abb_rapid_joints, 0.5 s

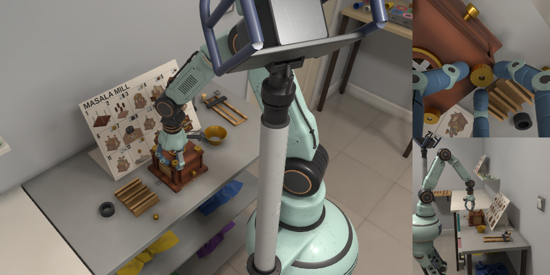R joints -19 17 123 -4 35 -84, 369 128 123, 0 0 -100, -28 96 0, 31, tips 0 -24 146, 21 12 147, -20 11 147. Torso joints 305. Base. Camera -315 669 1049, 51 -52 -68, -70 -72 2
MoveAbsJ [-19.0,16.6,123.1,-3.5,35.0,-84.2], vmax, fine, tool0;
g_MoveTo 31.4;
Set_thumb [0.0,-23.9,146.5];
Set_index [20.5,11.9,146.7];
Set_middle [-20.5,11.4,146.7];
Set_torso [304.6];
Set_base [0.0,0.0,0.0];

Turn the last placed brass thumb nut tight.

MoveAbsJ [-19.1,16.5,123.6,-3.4,34.5,-147.5], vmax, fine, tool0;
g_MoveTo 31.6;
Set_thumb [0.0,-23.2,146.4];
Set_index [20.7,11.9,146.6];
Set_middle [-20.5,10.7,146.7];
